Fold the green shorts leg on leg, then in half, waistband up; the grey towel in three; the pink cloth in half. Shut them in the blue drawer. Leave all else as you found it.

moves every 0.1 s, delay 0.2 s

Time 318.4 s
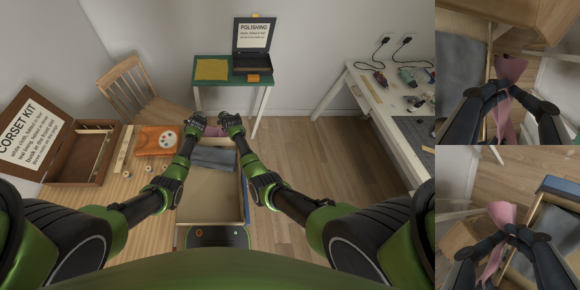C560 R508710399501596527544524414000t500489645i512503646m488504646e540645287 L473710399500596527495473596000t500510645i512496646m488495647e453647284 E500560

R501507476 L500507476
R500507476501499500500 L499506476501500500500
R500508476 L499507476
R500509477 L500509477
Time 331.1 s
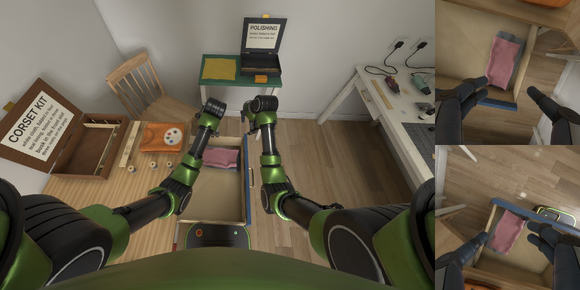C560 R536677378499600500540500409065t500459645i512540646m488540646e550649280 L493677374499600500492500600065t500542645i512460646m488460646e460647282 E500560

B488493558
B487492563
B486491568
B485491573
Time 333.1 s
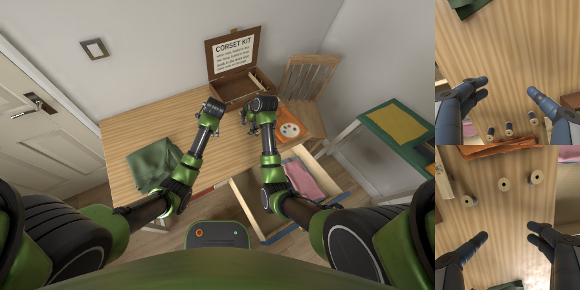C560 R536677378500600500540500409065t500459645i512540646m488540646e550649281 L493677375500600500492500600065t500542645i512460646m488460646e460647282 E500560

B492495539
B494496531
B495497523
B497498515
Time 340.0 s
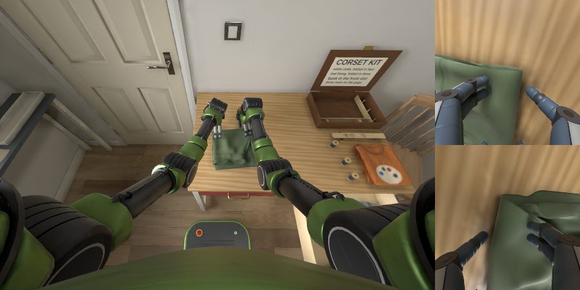C560 R536704390507598482535481408065t500459645i512540646m488540646e547639298 L497704387502598480491520598062t500540645i512461646m488461646e466634300 E500560

R500503498 L500503498
R500503499 L499503498
R500503499
R500503499 Li500500501
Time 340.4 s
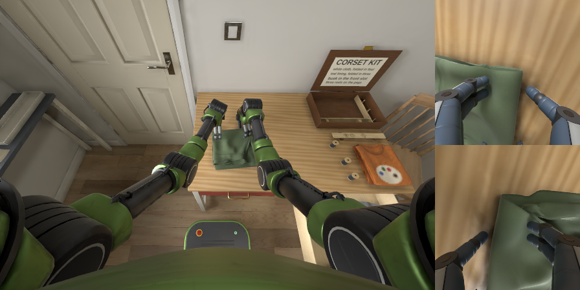C560 R536705390507598482535481408065t500459645i512540646m488540646e547639298 L497705386502598480491520598062t500540645i512461646m488461646e466634301 E500560

R500503498 L500501498m500500501
R500503498 L500501498500500500500
R500503498
hold
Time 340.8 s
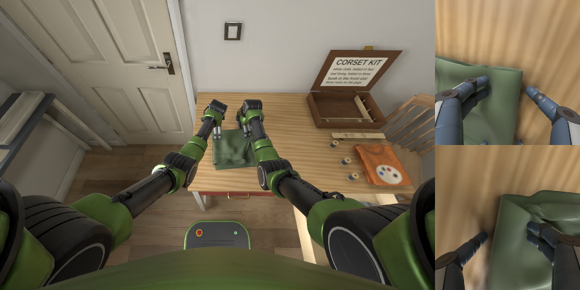C560 R536706390507598482535481408064t500459645i512540646m488540646e547639298 L497706386502598480491520598062t500540645i512461647m488461646e466634301 E500560

R500503498
hold
Rt500500501
hold
L499502498
R500503497499500500500i500499500 L499502498499500500500m500499500
R500504497500500500500t500499500 L499503498i500499500
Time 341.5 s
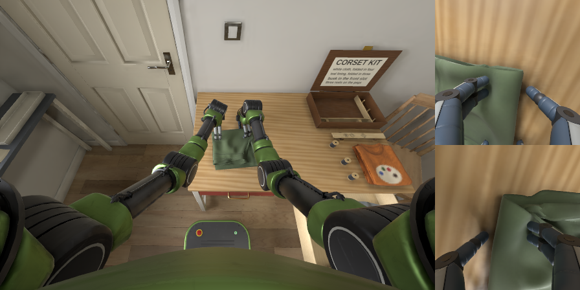C560 R536706391507598483535482408064t500460645i512541646m488540646e547639298 L497706387502598480491520598062t500540645i512461647m488461647e466633301 E500560

R500504497501500501500 L499503499498500500500
L499503499498500500500
R500503497t500498500
L499503498
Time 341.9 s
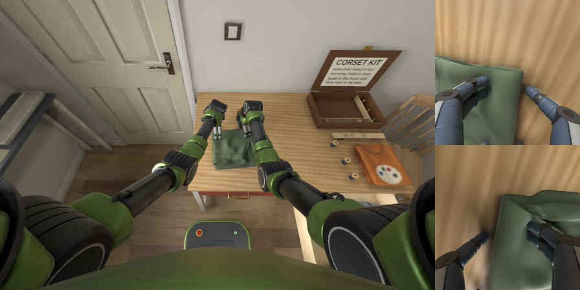C560 R536707391506599485535484408063t500460645i512540646m488540646e547640297 L497706387502598478491522597062t500540645i512461647m488460647e466633302 E500560

Rt500498501 Lm500501500
hold
R500503497
Lt500501501
hold
Rt500498500 Li500501500
Li500501499m500501499
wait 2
Ri500500501 Lt500502500m500501500
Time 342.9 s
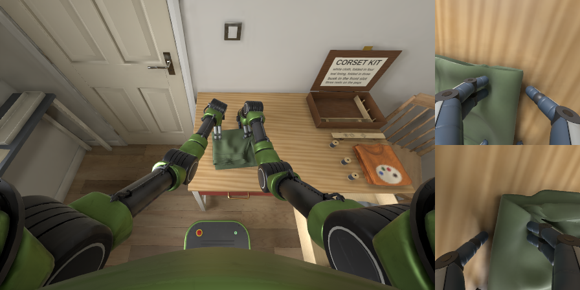C560 R536707391505599486535485408064t500459646i512540646m488540646e548640297 L497706387502598478491522597061t500540646i512461646m488461646e466632303 E500560

R500504498500500500500
R500504498501500500500 Li500500501m500501501
R500504497502500501500
R500504497502500501500
R500504498502500501500
hold
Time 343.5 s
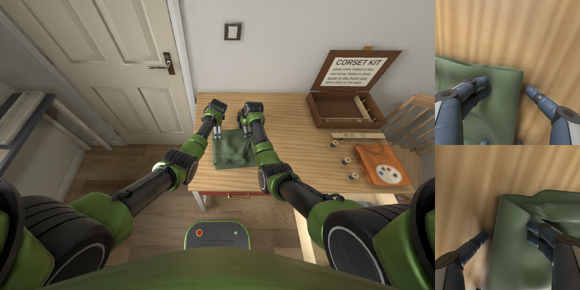C560 R536707391505599487535487407064t500459645i512540647m488540646e548641295 L498706387502598478491522597062t500540645i512461646m488461646e466632303 E500560

Rm500501501
hold
Ri500500499
hold
Ri500501499 Lt500502500
hold
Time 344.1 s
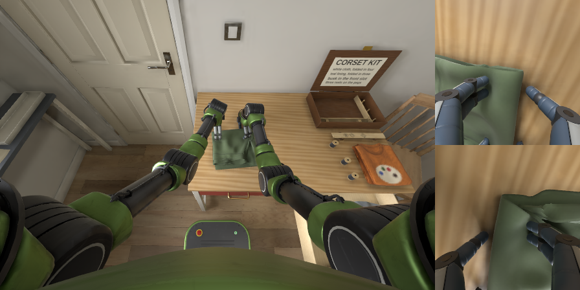C560 R536707391504599490536489407063t500459645i512540646m488540647e548642294 L498706387502597478491522597062t500540645i512461647m488461647e466632303 E500560

Rt500497500m500501500
hold
Lt500502501
Ri500500501 Lm500500501
Rt500503501i500496501m500496500 L499503498499500500500t500497500i500504500m500504500
R500503497t500505501i500495501m500495500 L499503497498500500500t500495500i500505500m500505500
R501503496499500499500t500505500i500495500m500495500 L499503495497500500500i500505500
R501503494498500499500t500505500i500495500m500495500 L499503494497500500500t500495500i500505500m500505500
R501503493t500505500i500495500m500495500 L499502494497500500500t500495500i500505500m500505500
R501502494497500499500t500505500i500495500m500495500 L499502494496500499500t500495500i500505500m500505500
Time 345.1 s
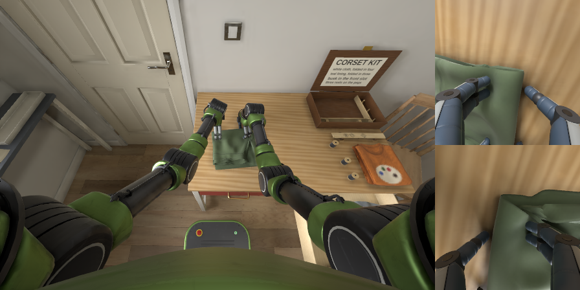C560 R536707390504599490536489407059t500461646i512538647m488537647e548642294 L498706386502597477491523597056t500537645i512464647m488464647e466631303 E500560

R501502494t500505500i500495500m500495500 L500502494496500499500t500495500i500505500m500505500
R501503494497500499500t500505500i500495500m500495500 L500502494495500499500t500495500i500505500m500505500
R501503494t500505500i500495500m500495500 L500502494495500500500t500495500i500505500m500505500
R501503494497500499500t500505500i500495500m500495500 L499502494495500500500t500496500i500505500m500505500
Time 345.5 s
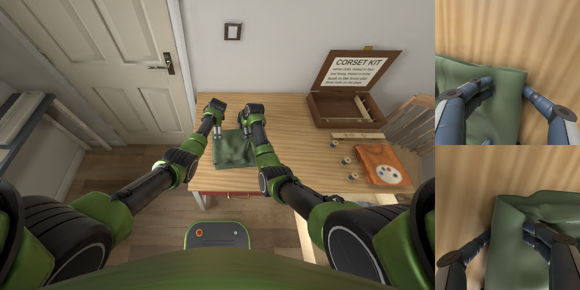C560 R537707389505599488535487407050t500466646i512533647m488533647e548642293 L498706385503596473491527596046t500532645i512468647m488468647e466631304 E500560

R501503494497500499500t500505500i500495500m500494500 L499502494494500500500t500495500i500505500m500505500
R501503494496500499500t500505500i500495500 L499502494494500500500i500505500m500505500
R501503494496499498500t500505500i500495500m500494500 L500502494494500500500t500496500i500505500m500505500
R501503493496499498500t500505500i500495500m500494500 L500502494495500500500t500496500i500505500m500505500
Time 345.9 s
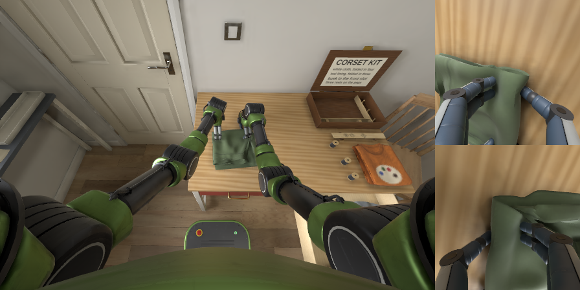C560 R537707388505599486535485408041t500469646i512528647m488528647e548642293 L498706384503595468492532594037t500527645i512473647m488473647e467629306 E500560

R501503493496500498500t500505500i500494500m500494500 L500501494t500496500i500505500m500505500
R502503493495500498500t500505500i500494500m500494500 L499501493t500496500i500505500m500506500
R502502494494500498500t500505500i500494500m500494500 L499500493t500496500i500506500m500506500
R502503494494500498500t500506500i500494500m500493500 L500500493t500495500i500506500m500506500
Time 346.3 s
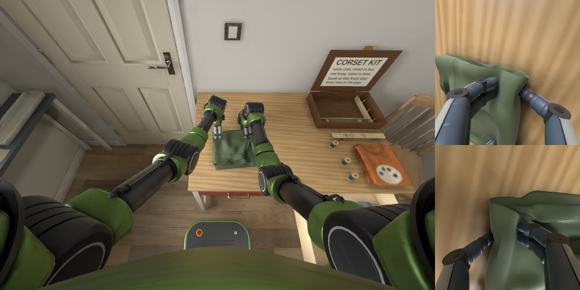C560 R537707386507598482535481408033t500473646i512523647m488523647e548642294 L498706383503593463492538592030t500524645i512478647m488477647e467626309 E500560

R501503494493500497500i500494500m500493500 L500500493t500498500i500506500m500507500
R501503494493500497500t500501499i500493499m500493499 L500501494t500500499i500506499m500507499
R501503494493500497500i500493499m500492499 L500501494t500500499i500507499m500508499
R502503495494500498500i500493499m500492499 L499502495500500500500m500508499
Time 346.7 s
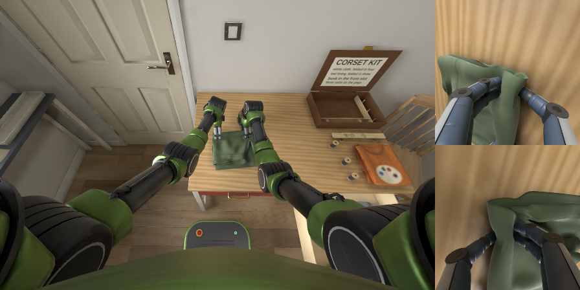C560 R538707385509597477535475410024t500477646i512518647m488518648e548640296 L498706381503592462492538592024t500523646i512482647m488480648e467628307 E500560

Rt500499500m500493499 Lt500499500i500506500m500508499
R501503496i500494500m500493499 Lt500499500i500506500m500508499
R501503496t500499501i500494500m500492499 L499503497i500506500m500508499
Ri500494500 Lt500499500i500507499m500503499
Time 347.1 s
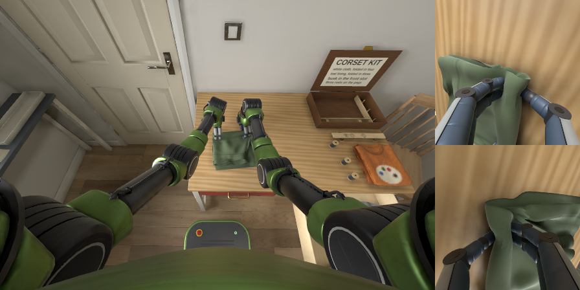C560 R538706385511595471534469411021t500475645i512512647m488512648e547638300 L498706380504593462492538592023t500525646i512487647m488485648e467629306 E500560

Ri500493499m500492499 Lt500499500i500508499
Ri500493499m500491498 Li500508499
Ri500492499m500494498 Li500508499
Rt500505499i500495498m500493497 Lt500494498i500507496m500508497
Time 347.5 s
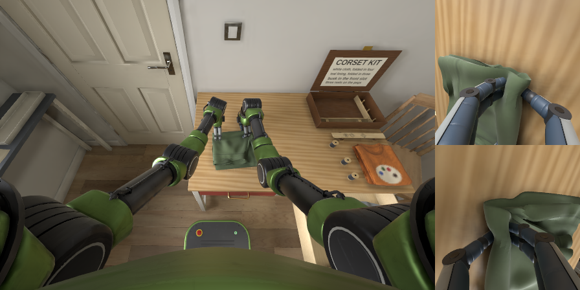C560 R538706385511595471534469411018t500473646i512508648m488509648e547638300 L498706381504593463492538592021t500526646i512490648m488486648e467629306 E500560

Rt500515495i500488494m500486493 Lt500484495i500514493m500515494
Rt500524491i500482490m500479489 Lt500475490i500521488m500522490
Rt500526489i500481489m500477488 Lt500474489i500521489m500522490
Rt500522491 L499502497t500478491i500519490m500519491
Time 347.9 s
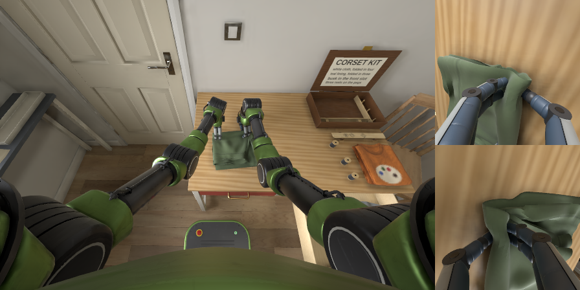C560 R538706385511595470534468411014t500474645i512504647m488506648e547638300 L498706380503593462492538592017t500524645i512494647m488488647e467629307 E500560

hold
hold
hold
R501499497500500500500 L499499497
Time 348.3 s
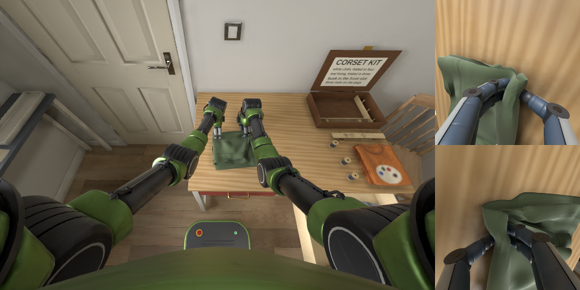C560 R538707385511595470534468412006t500479643i512501645m488503646e547638300 L498706380504593462492538592008t500519643i512496646m488491646e467629306 E500560

R501495496501500500500 L499495496501500500500
R501490496501500501500 L499490495502500500500
R501484495502500501500 L499485495503500500500m500518491
R500480495502500502500 L499481494504500500500m500518491
R500479494502500502500 L499479494504500501500
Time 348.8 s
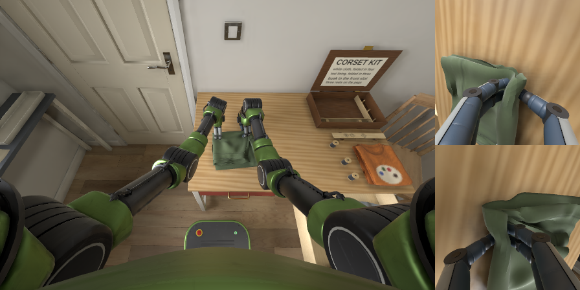C560 R538705383511595471534469411006t500479643i512501645m488502646e547639298 L498704379504593463492537593007t500518643i512496646m488492646e466630304 E500560

R500479495502500502500 L499479494504500501500
R500479495502500502500 L499478495504499501500
R500478496502500502500 L499479495504499500500
R500479495 L499479496504500500500
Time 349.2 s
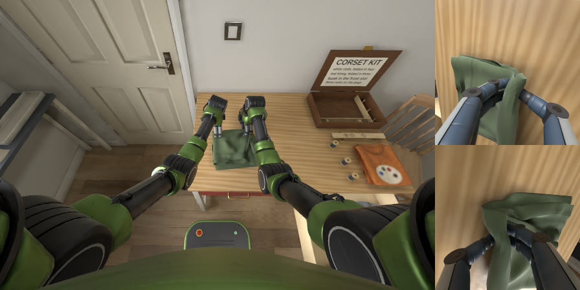C560 R538698382509596473535472411006t500479643i512501645m488502646e548641295 L498697378503595468492532594007t500518643i512496646m488493646e465635299 E500560

R500479495501500502500 L499479495503500500500
R500479495502501502500 L500479495503500500500
R500478496502501502500 L500479495503500500500
R499479496502500502500 L500480495504500501500
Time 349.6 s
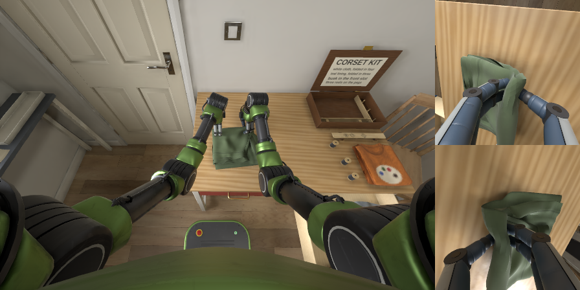C560 R538692381507597475536474410006t500479643i512501645m488502646e548642293 L498691377503596472491528596007t500518643i512496646m488493646e464638296 E500560

R499479495502500502500 L499479495504500501500
R500480495502500502500 L499479495504500500500
R500482495 L499482495503500500500
R500486497501500501500 L499486496
